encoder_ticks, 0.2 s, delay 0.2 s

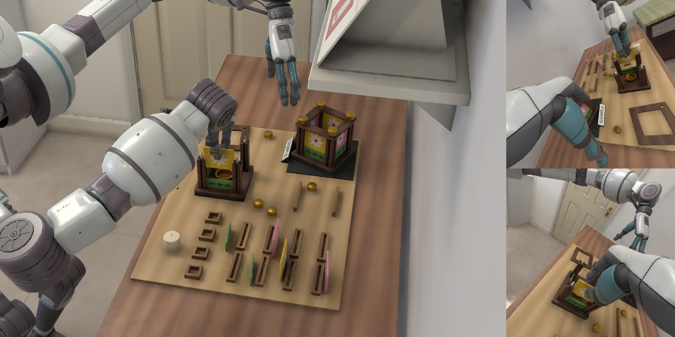R joints 128 14 -73 89 114 -73 -32, 645 221 146, -3 6 -100, -31 95 7, 0, tips 21 49 153, 33 68 154, 8 68 154. L joints 24 102 25 98 125 -68 -33, 652 514 167, 0 -2 -100, -72 70 -1, 119, tips 21 14 152, 30 -130 154, 6 -130 154. Torso joints 284. Base. Camera 1351 -858 1114, -39 68 -62, 87 49 0
3510,2207,1219,3058,3349,1217,1684,0,21,49,153,33,68,154,8,68,154,2320,3214,2328,3159,3465,1269,1670,119,21,14,152,30,-130,154,6,-130,154,284,0,0,2048

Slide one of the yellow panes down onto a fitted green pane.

3488,2214,1201,3074,3332,1239,1677,0,21,62,148,31,61,151,8,61,150,2322,3213,2328,3159,3464,1267,1671,119,21,14,152,30,-130,154,6,-130,154,283,0,0,2048
